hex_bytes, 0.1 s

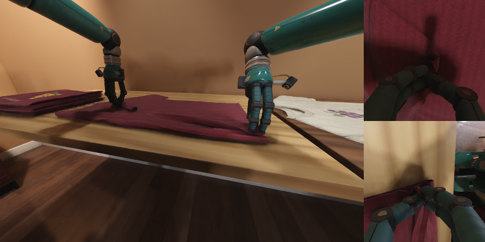R 180 120 267, -16 81 -57, -22 -59 -78, 0, tips 0 -8 145, 12 4 146, -12 6 147. L -274 120 513, -2 100 -9, 25 9 96, 0, tips 0 8 145, 12 -2 146, -12 -5 146. Base. Head 15 22. Camera 151, 0 37 93, 100 0 0

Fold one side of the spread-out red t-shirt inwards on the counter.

8017F47FF800800800FF58008008008008008008008008007FF804810800800800FFF800800800800800800800800800800800800800800
